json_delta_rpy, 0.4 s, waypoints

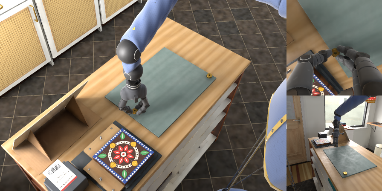R 675 -142 47, 0 0 -100, -84 -55 0, 12, tips 0 -17 175, 15 17 178, -15 17 177. Base. Camera 396 609 1189, 18 -58 -79, -95 -31 1

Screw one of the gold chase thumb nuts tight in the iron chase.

{"arm": {"position": {"x": 1.7, "y": 24.0, "z": 52.4}, "rotation": {"roll": 0.2, "pitch": -0.1, "yaw": -2.5}, "grip": 0.00, "thumb": {"thumb_x": 0.0, "thumb_y": 21.0, "thumb_z": -10.0}, "index": {"index_x": 0.0, "index_y": -18.0, "index_z": -8.0}, "middle": {"middle_x": 0.0, "middle_y": -18.0, "middle_z": -8.0}}}
